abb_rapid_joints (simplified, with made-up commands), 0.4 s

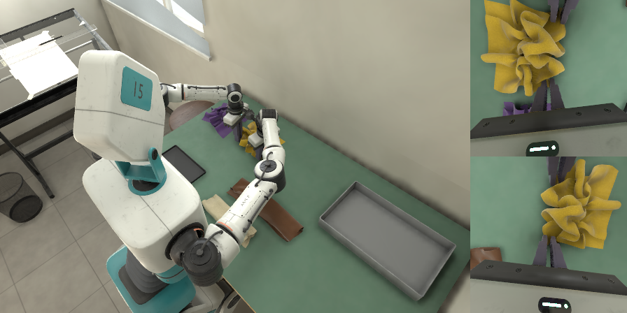R joints 89 -9 -101 40 -75 75 -37, 564 80 15, 0 17 -98, 100 -10 -2, 9. L joints 92 32 -103 68 96 -80 -42, 574 229 14, 0 0 -100, -98 -21 0, 9. Torso joints 272. Base. Camera -42 -532 1025, 40 52 -76, 74 -67 -7
T_ROB_R: MoveAbsJ [89.0,-8.7,-101.2,40.2,-75.1,74.9,-37.3], v10, fine, tool0;
T_ROB_R: g_MoveTo 8.7;
T_ROB_L: MoveAbsJ [92.1,31.7,-102.6,68.4,96.1,-80.0,-41.7], v10, fine, tool0;
T_ROB_L: g_MoveTo 8.6;
Set_torso [272.2];
Set_base [0.0,0.0,0.0];

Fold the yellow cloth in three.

T_ROB_R: MoveAbsJ [88.8,-8.8,-101.3,39.8,-75.1,74.8,-37.6], v10, fine, tool0;
T_ROB_R: g_MoveTo 5.8;
T_ROB_L: MoveAbsJ [91.9,31.5,-102.6,67.9,96.1,-79.9,-41.6], v10, fine, tool0;
T_ROB_L: g_MoveTo 0.0;
Set_base [-0.2,0.0,0.0];
